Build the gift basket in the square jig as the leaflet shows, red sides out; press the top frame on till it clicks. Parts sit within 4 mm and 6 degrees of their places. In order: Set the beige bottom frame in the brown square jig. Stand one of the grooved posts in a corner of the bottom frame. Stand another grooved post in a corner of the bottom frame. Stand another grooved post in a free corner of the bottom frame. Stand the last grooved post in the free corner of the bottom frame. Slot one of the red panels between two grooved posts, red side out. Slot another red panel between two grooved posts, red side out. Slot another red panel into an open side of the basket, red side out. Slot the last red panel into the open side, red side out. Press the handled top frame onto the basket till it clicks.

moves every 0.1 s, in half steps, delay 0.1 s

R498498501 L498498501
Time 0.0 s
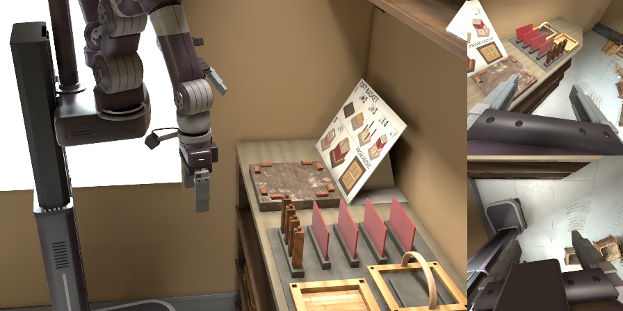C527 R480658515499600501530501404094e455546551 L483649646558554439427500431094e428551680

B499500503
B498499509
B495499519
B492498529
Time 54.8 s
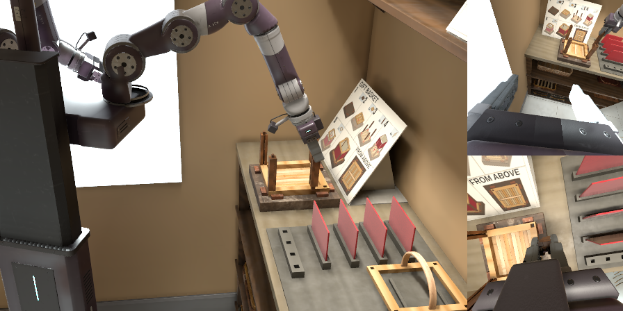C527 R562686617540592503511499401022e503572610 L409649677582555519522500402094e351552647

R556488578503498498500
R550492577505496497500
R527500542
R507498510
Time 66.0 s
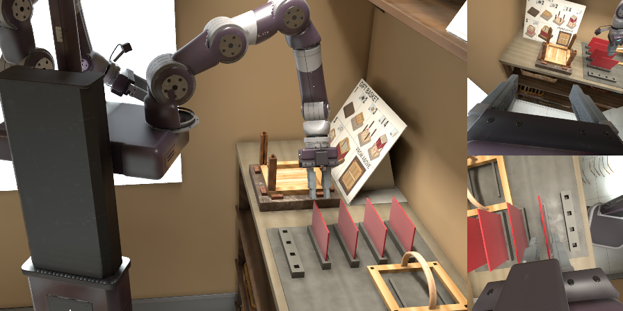C527 R557691570505590458401500489027e531573589 L442649645582555519522500402094e384551616

R472498523 B491485500
R472498523 B492485500
R473498524 B492486500
R475498523 B492486500
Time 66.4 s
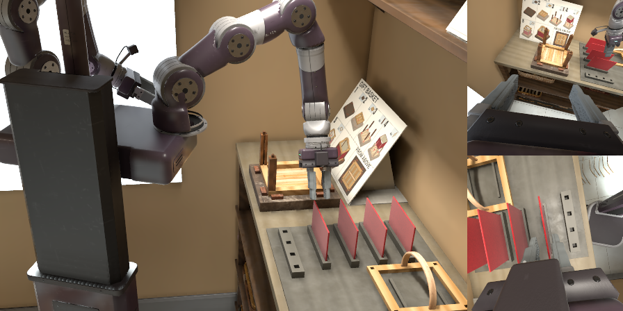C527 R557691570505590458401501489027e534572588 L448649640582555519522500402094e389551611

R473500521 B491486500
R474498519 B492486500
R476498517 B492487500
R477498519 B492487500
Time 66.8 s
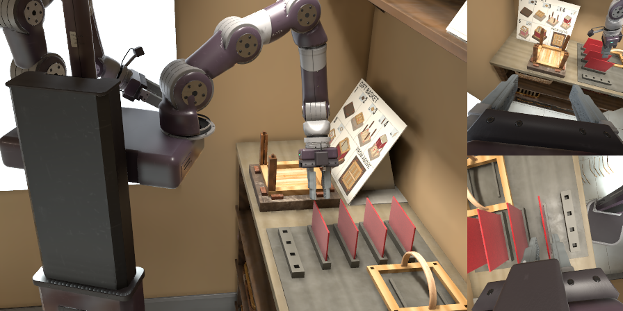C527 R557691570505590458401500489027e537572588 L452649635582555519522500402094e394551606

R477498519 B493487500
R478498518 B493488500
R480498517 B494489500
R477498516 B494489500
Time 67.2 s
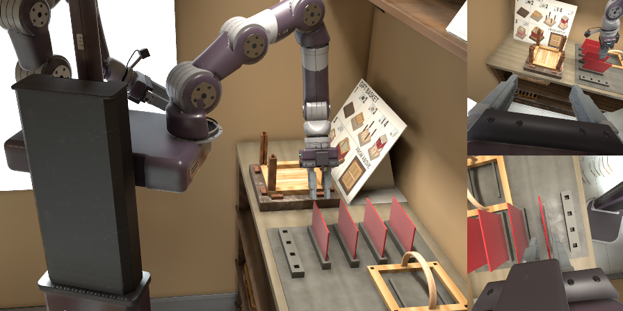C527 R557691570505590458401500489027e539571588 L457649631582555519522500402094e398551602

R478498513 B494490500
R480500514 B494491500
R484498512 B495491500
R484498512 B495491500
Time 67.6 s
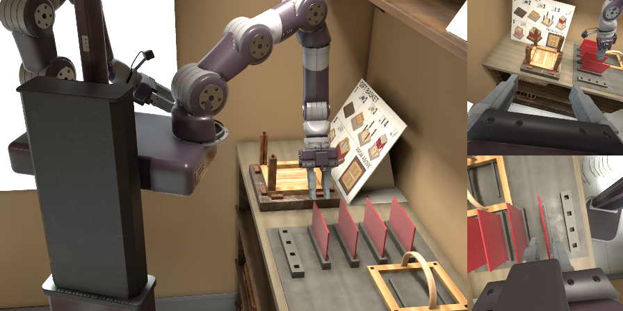C527 R557691570505590458401500489027e541571588 L460649628582555519522500402094e402551599

R487498512 B495492500
R487498509 B496493500
R486498508 B497494500
R487498509 B497495501
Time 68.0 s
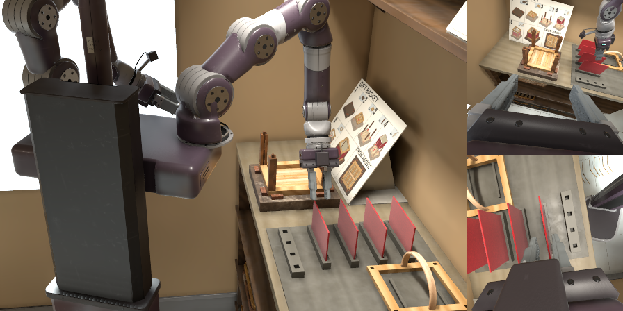C527 R557691570505590458401500489027e542571587 L463649625582555519522500402094e405551596

R490498507 B497496501
R492498506 B497496500
R492498503 B498496499
R494498502
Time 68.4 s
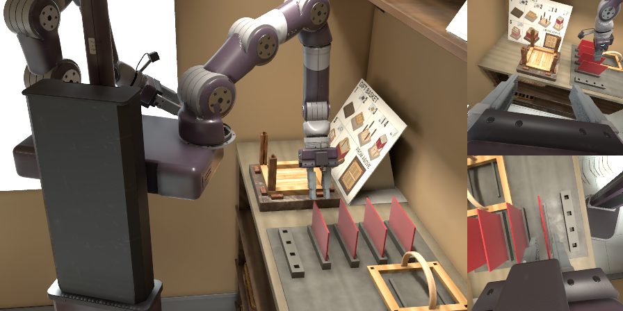C527 R557691570505590458401500489027e542571587 L464649624582555519522500402094e406551595

R496498501 B499498500
hold
R496498501
hold
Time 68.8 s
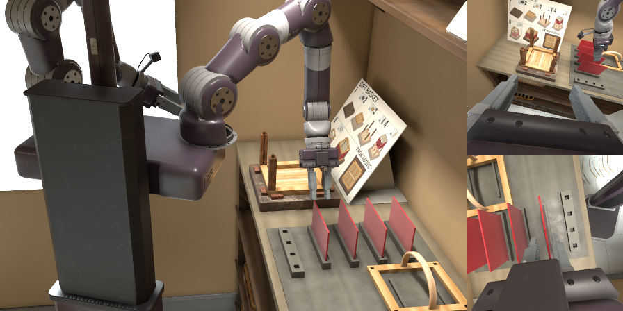C527 R557691570505590458401500489027e543571587 L465649623582555519522500402094e407551594

hold
hold
R499516488
R500536480501500502500
R501548474
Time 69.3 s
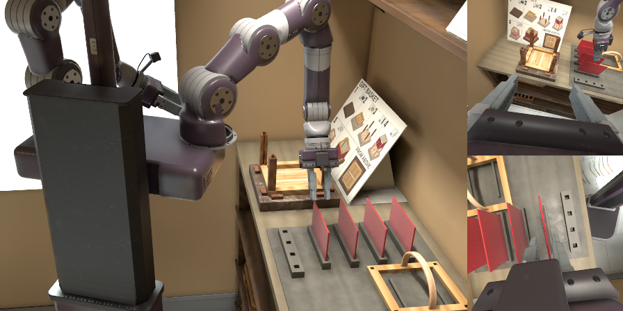C527 R557692569505590458401500489027e543572587 L465649623582555519522500402094e407551594

R502550472
R503544476500500500500
R499534481
R497518490
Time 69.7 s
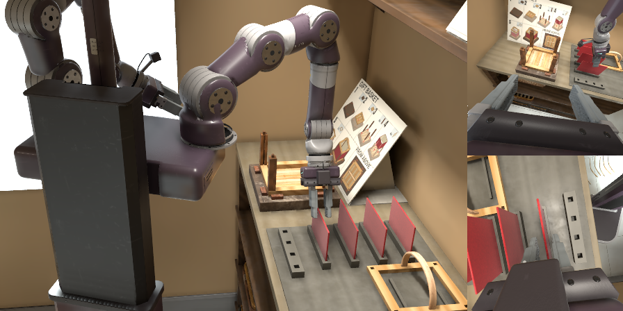C527 R558703564503591458401499489027e549581585 L465649623582555519522500402094e407551594

hold
hold
R499496498500500500474
hold
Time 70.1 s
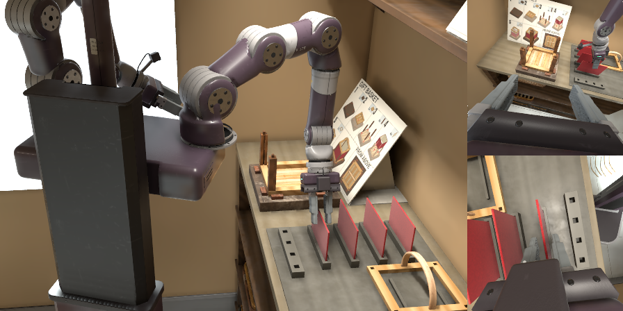C527 R558705563504591458401499489027e550584585 L465649623582555519522500402094e407551594

hold
hold
hold
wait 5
R496480498
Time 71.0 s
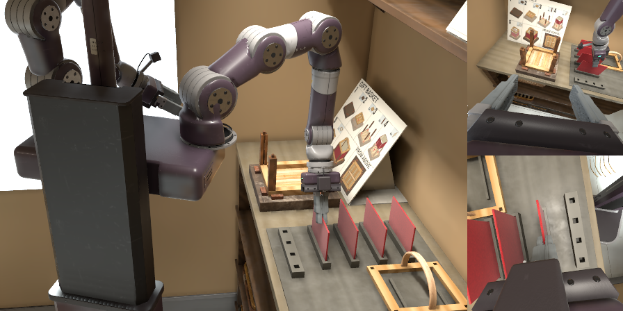C527 R558705563503591458401499489003e550584585 L465649623582555519522500402094e407551594

R496458498
R497436500500498500500
R496424505500494500500
R495424528500478500500
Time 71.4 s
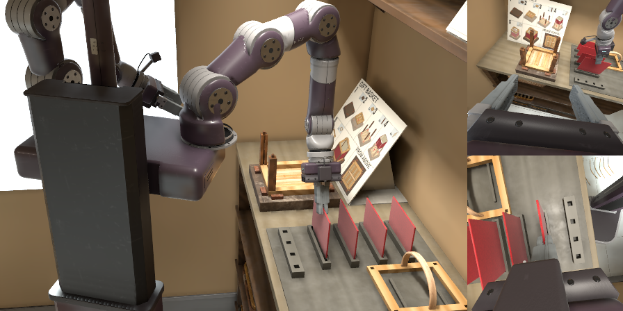C527 R558694563505591458401499487003e546572583 L465649623582555519522500402094e407551594

R493432552500460500500
R492442567500450500500
R491450573500448500500
R491452573500448500500
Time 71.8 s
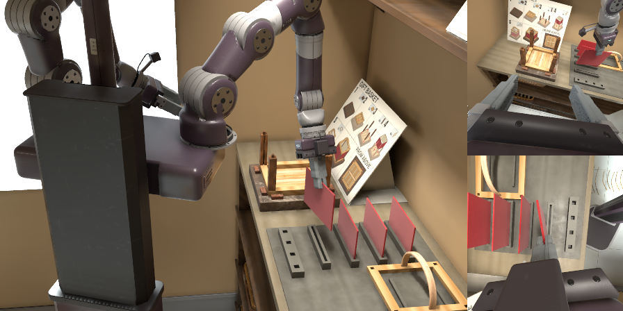C527 R557683574516591461408500461003e537563587 L465649623582555519522500402094e407551594

R491452573500448500500
R492450572500446500500
R491452570501446502500
R491452573501446502500
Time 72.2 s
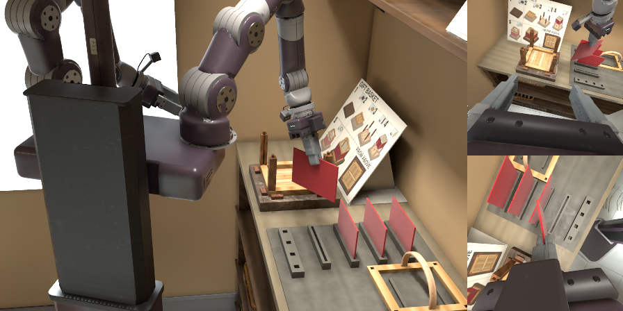C527 R556672591531591472433500426003e523553591 L465649623582555519522500402094e407551594

R489454574500448500500
R491458573500448500500
R491462573500448500500
R489468574501446502500
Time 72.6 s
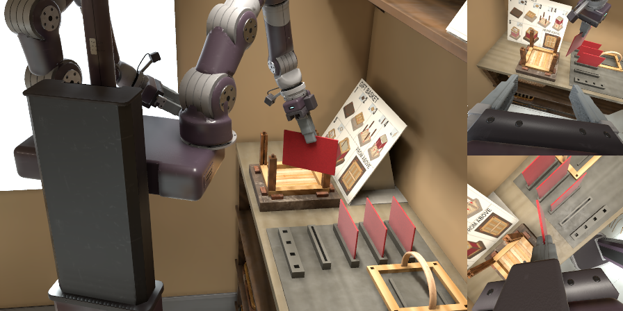C527 R555664605538591483461499408003e516549591 L465649623582555519522500402094e407551594

R489476574501448502500
R488486570502450499500
R491492563502454499500
R492496547501466502500
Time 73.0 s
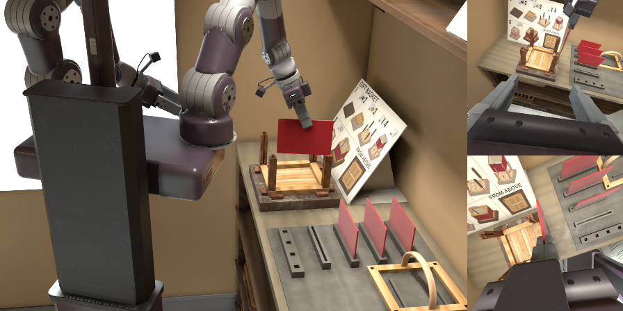C527 R553660621542591498498499400003e511547591 L465649623582555519522500402094e407551594

R495498531501478502500
R497498512
hold
hold
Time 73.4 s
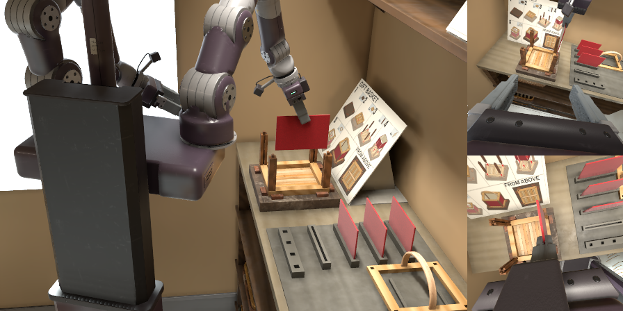C527 R552660627541591504511499401003e511548593 L465649623582555519522500402094e407551594

hold
hold
R497500500
R497502500
R497506500
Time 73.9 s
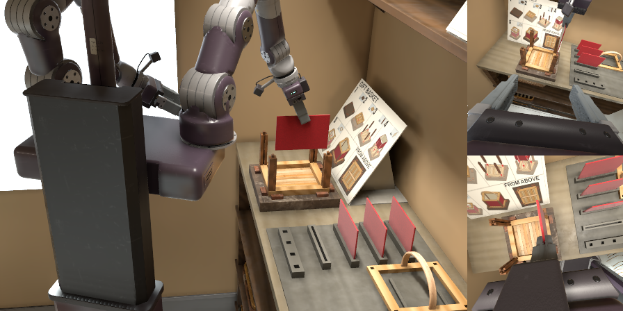C527 R552660627541591504511500401003e511548593 L465649623582555519522500402094e407551594

R498508501
R498510501
R499510498
R499510498
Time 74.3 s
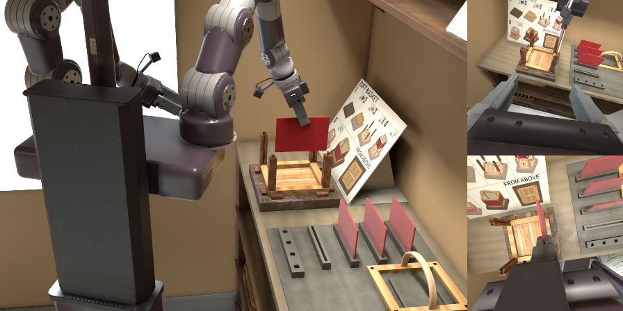C527 R552662627541591504511499401003e511549594 L465649623582555519522500402094e407551594

R499510498
R498510497
R498508497
R499508498
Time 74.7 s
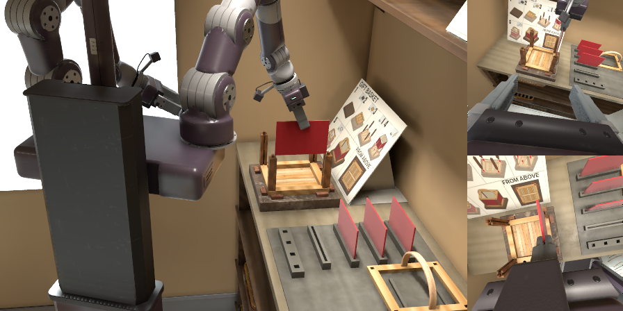C527 R552665627541591504511500401003e512551596 L465649623582555519522500402094e407551594

R499510498
R499510498
R498508497
R496504498
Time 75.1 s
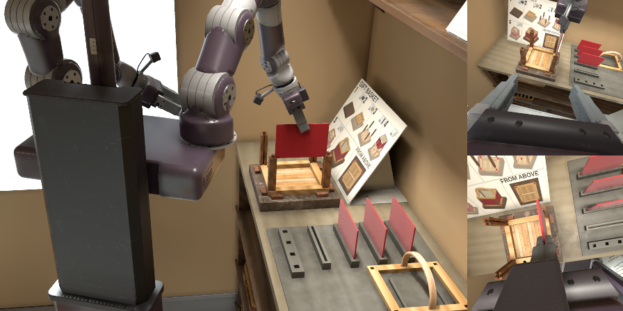C527 R552667627541591504511499401003e513553597 L465649623582555519522500402094e407551594

R497500500
hold
hold
R499514498
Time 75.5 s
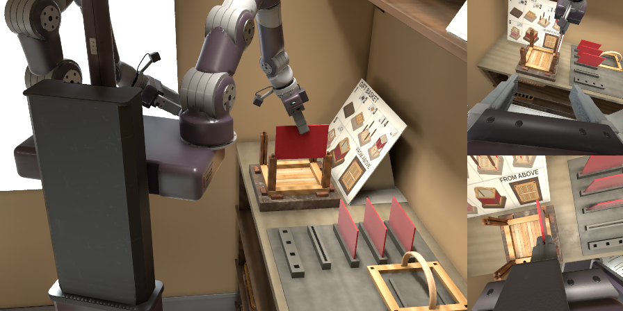C527 R552668627541591504511500401003e513553597 L465649623582555519522500402094e407551594

R499534498
R499546498
R499550498
R498552497
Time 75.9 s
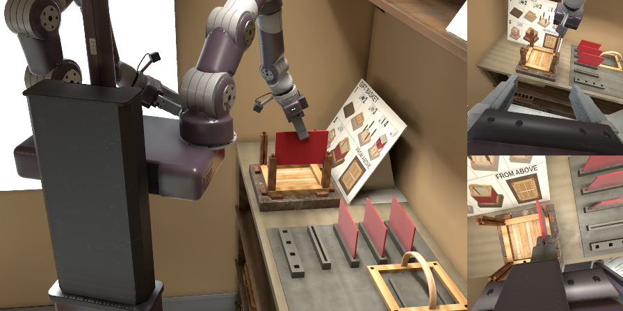C527 R552674627541591504511499401003e515557601 L465649623582555519522500402094e407551594

R498554497
R496552498
R496550498
R497544500
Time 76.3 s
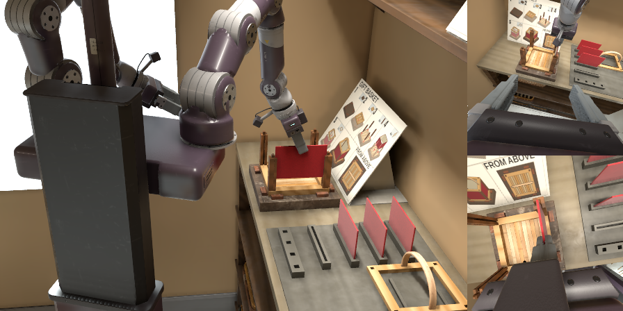C527 R552686627541591504511499401003e517567606 L465649623582555519522500402094e407551594

R499532498
R499518498
hold
hold
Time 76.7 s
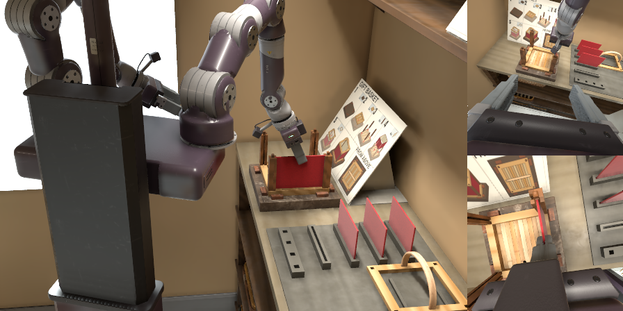C527 R552693627541591504511499401003e518573608 L465649623582555519522500402094e407551594

hold
R499500498500500500523
hold
hold
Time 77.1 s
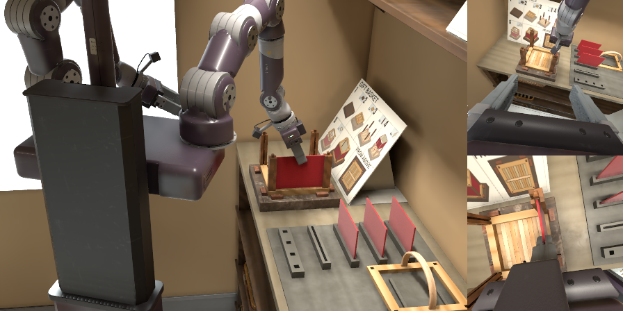C527 R552693627542591504511499401009e518574608 L465649623582555519522500402094e407551594

hold
R496492498
R487472495
R480450490500504500500
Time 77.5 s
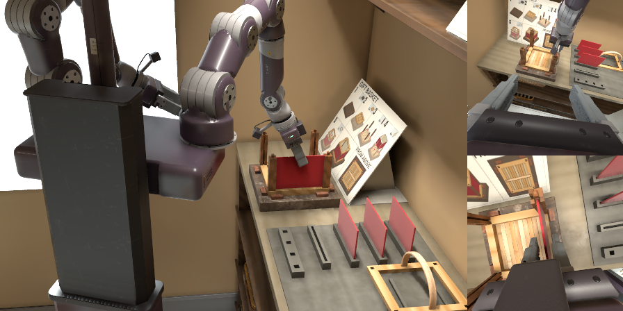C527 R552693627541591504511499401026e518573608 L465649623582555519522500402094e407551594

R491446470500520500500
R508454450500536500500
R525472435500548500500
R533486430500554500500
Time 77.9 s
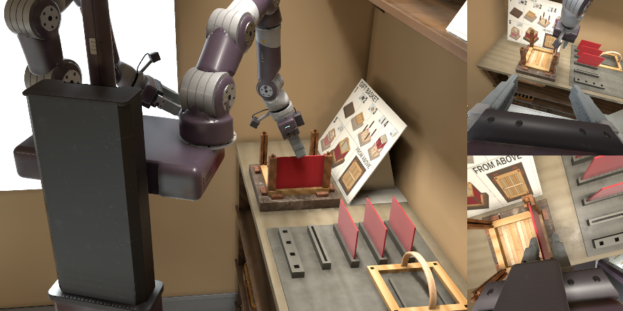C527 R551684622542591499498500400026e516564604 L464649623582555519522500402094e407551594

R538498429498554501500
R535506428498554501500
R533510430499554498500
R532512428499554498500
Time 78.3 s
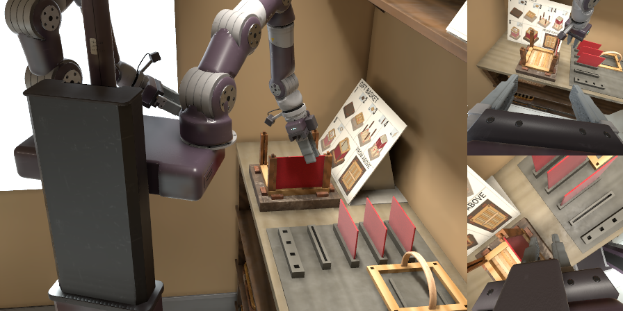C527 R558683608537591483461499408026e523564600 L465649623582555519522500402094e407551594

R532516431499554498500
R532518431500554500500
R532518431500552500500
R533520432499552498500
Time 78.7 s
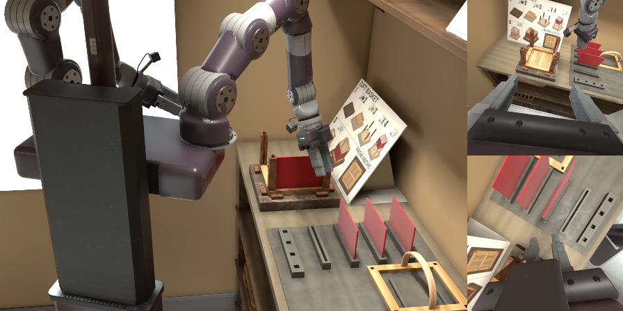C527 R565686593528591470428499430026e533567596 L465649623582555519522500402094e407551594

R531522434499554498500
R530522435499554498500
R527522439500550497500
R524522444500544497500
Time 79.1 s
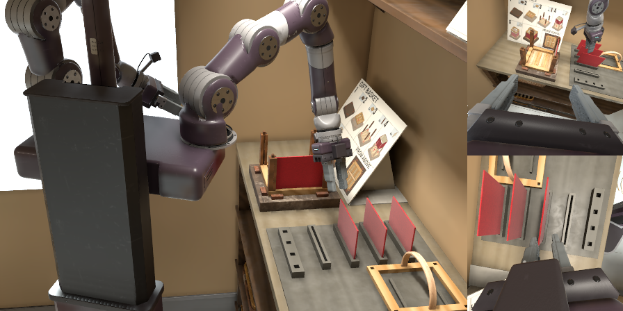C527 R572691579515591461407499463026e543573589 L465649623582555519522500402094e407551594

R519516457499534498500
R512510472500522500500
R503504488500510500500
hold
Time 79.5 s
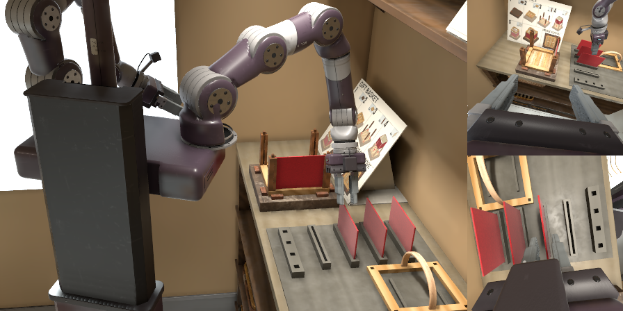C527 R576696570505591458401499488026e550578583 L465649623582555519522500402094e407551594

hold
hold
hold
R500512490
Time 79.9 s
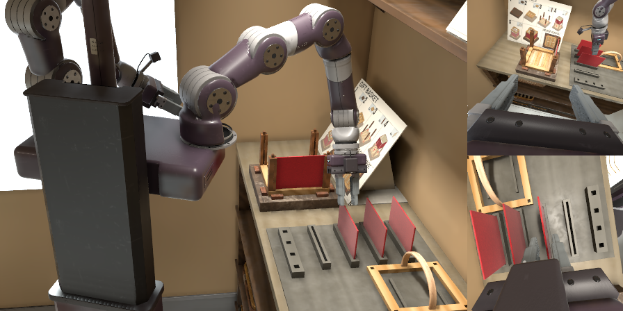C527 R576696570504591458401499489026e550579582 L465649623582555519522500402094e407551594

R502524482
R501534477
R500534480
R498530484
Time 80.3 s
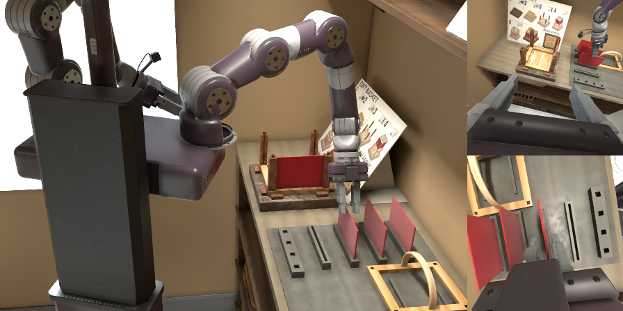C527 R577702566504591458401499489026e553584581 L465649623582555519522500402094e407551594

R499522488
hold
R498502497
hold
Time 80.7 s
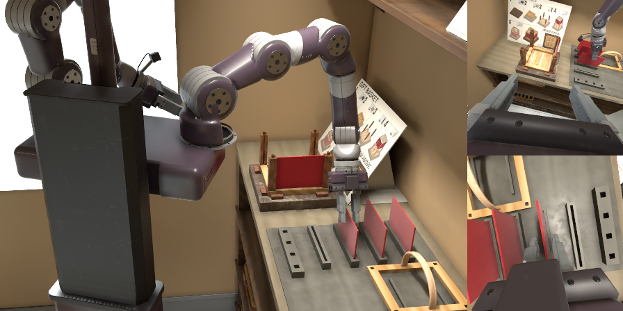C527 R577706565504591458401499489026e554587580 L465649623582555519522500402094e407551594

R499498498500500500474
hold
hold
hold
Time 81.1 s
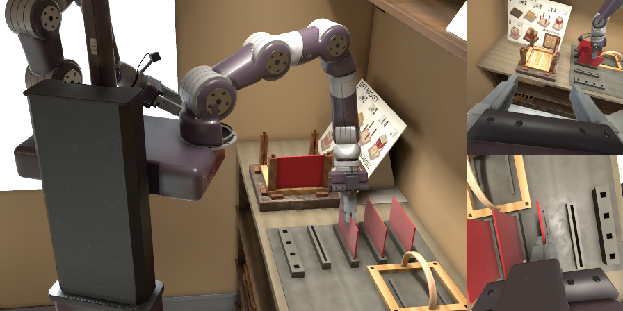C527 R577706565504591458401499489005e554587580 L465649623582555519522500402094e407551594

hold
hold
R497476500
R497452500
R496428498
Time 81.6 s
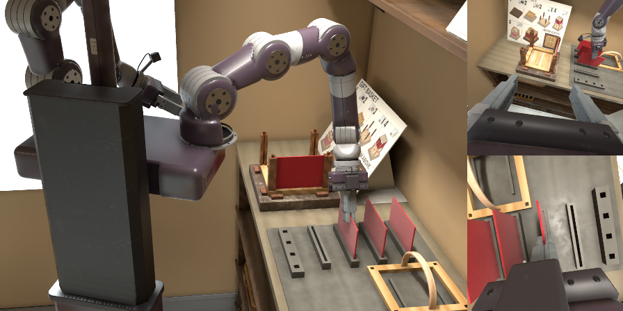C527 R577704565504591458401499489004e554586580 L465649623582555519522500402094e407551594

R496412498
R498400497
R497398500498498501500
R497416517504480502500
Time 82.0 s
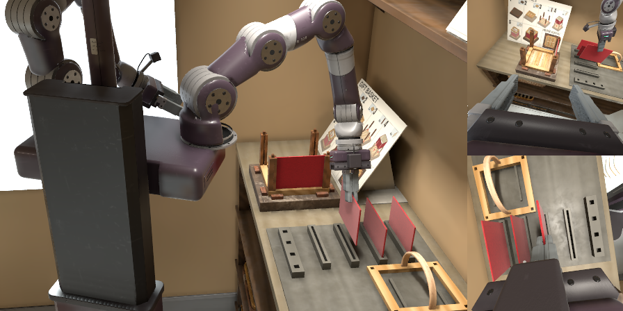C527 R577687565505591458401500488004e549571578 L465649623582555519522500402094e407551594

R497438537510460503500
R497460551513448505500
R495474558515442507500
R495482558512440506500
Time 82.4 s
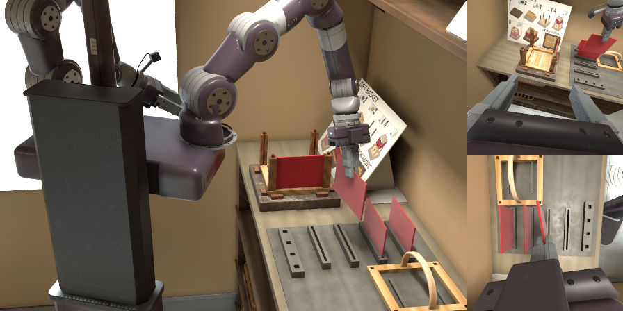C527 R577674571512593466406500465004e540558577 L465649623582555519522500402094e407551594

R496482560509438506500
R496482560504436502500
R496480560500436500500
R495480558498438497500
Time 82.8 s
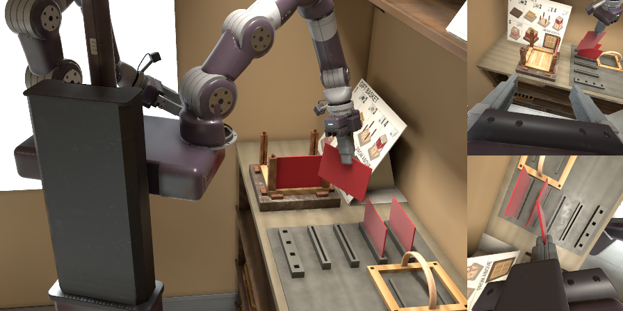C527 R577670584521595479431500428004e535554579 L465649623582555519522500402094e407551594

R496478560498438494500
R496478560499438491500
R495478558497438490500
R495478558499438488500
